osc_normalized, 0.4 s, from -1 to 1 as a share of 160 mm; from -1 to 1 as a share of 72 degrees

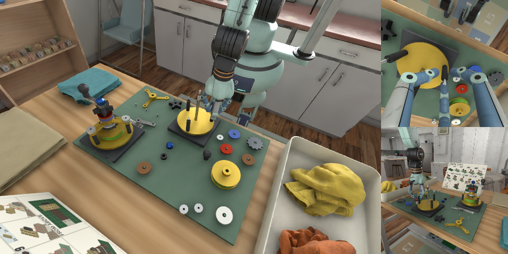R 343 2 97, 0 -1 -100, 14 99 -1, 25, tips 0 -21 146, 18 11 146, -18 10 146. Base. Camera 821 136 553, -60 -27 -75, -49 87 8

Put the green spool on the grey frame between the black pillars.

[0.081, 0.067, 0.336, 0.000, 0.000, 0.000, 0.64, 0.000, 0.000, 0.000, 0.000, 0.000, 0.000, 0.000, 0.000, 0.000, 0.000, 0.000, 0.000]
